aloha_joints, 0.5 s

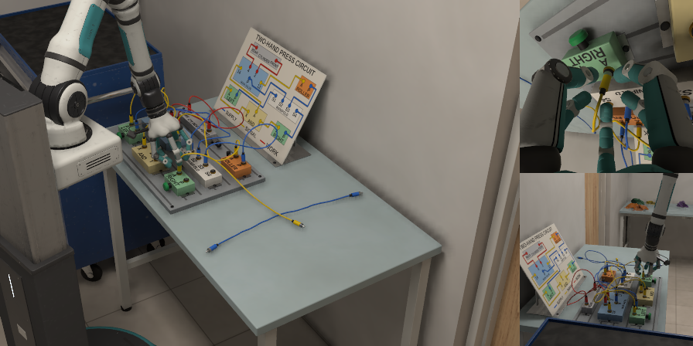R joints -17 33 134 -59 26 76, 424 12 95, 9 -36 -93, 99 -3 11, 41, tips 0 -28 146, 27 -9 147, 16 23 147, -17 23 147, -27 -9 146. Torso joints 793. Base. Camera -770 -1561 1346, 58 59 -55, 71 -70 0
[-0.292, 0.579, 2.336, -1.029, 0.449, 1.329, 0.26, 0.000, -0.028, 0.146, 0.027, -0.009, 0.147, 0.016, 0.023, 0.147, -0.017, 0.023, 0.147, -0.027, -0.009, 0.146, 0.793, 0.000, 0.000, 0.000]

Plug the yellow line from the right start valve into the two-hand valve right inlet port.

[-0.285, 0.404, 2.429, -1.045, 0.449, 1.285, 0.21, 0.000, -0.024, 0.146, 0.022, -0.007, 0.147, 0.014, 0.019, 0.147, -0.014, 0.019, 0.147, -0.023, -0.008, 0.146, 0.793, 0.000, 0.000, 0.000]
